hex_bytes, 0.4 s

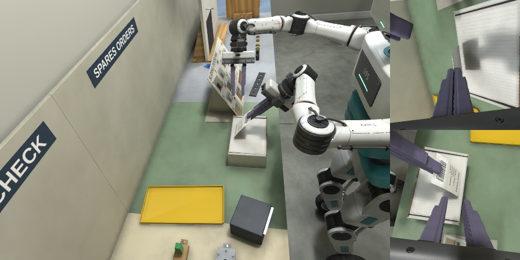R 92 652 881, -9 87 -49, -98 0 18, 27. L 129 703 784, -68 72 14, 71 69 -14, 0. Base. Camera 891, -10 69 72, 99 14 0

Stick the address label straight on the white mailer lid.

800800800800800800C9C7F883085F800800800FFF800800800
